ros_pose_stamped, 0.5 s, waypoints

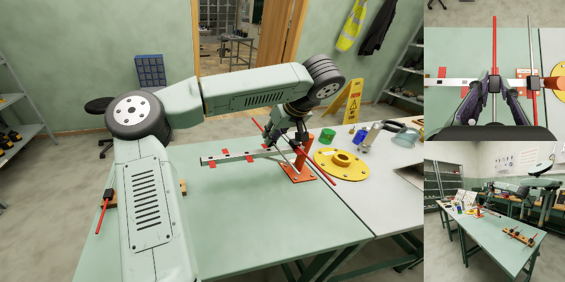R 692 -273 968, 45 4 -89, 7 -100 0, 23. Base. Camera 243 -12 1296, 80 -11 -58, -14 -99 0
pose: {position: {x: 0.6924, y: -0.2727, z: 0.9678}, orientation: {x: -0.972, y: -0.034, z: -0.234, w: 0.010}}
gripper: {position: 0.0232}
base: {forward: 0.0000, left: 0.0000, turn_left: 0.000}

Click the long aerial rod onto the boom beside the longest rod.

pose: {position: {x: 0.6932, y: -0.2734, z: 0.9601}, orientation: {x: -0.972, y: -0.033, z: -0.233, w: 0.008}}
gripper: {position: 0.0003}
base: {forward: -0.0001, left: 0.0001, turn_left: 0.000}
